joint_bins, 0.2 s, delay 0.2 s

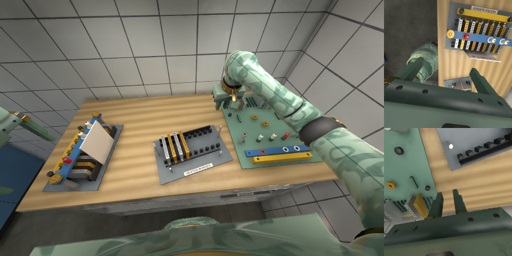R joints 65 30 -50 97 99 -129 -92, 557 -176 125, 23 3 -97, -11 99 1, 24. L joints 63 85 -31 139 157 -136 6, 301 343 248, 1 0 -100, 98 -18 1, 110. Torso joints 308. Base. Camera 152 -7 516, 61 -6 -79, -10 -100 0

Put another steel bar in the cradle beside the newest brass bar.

140 123 138 77 115 140 87 56 128 128 128 128 128 128 128 255 128 128 128 128
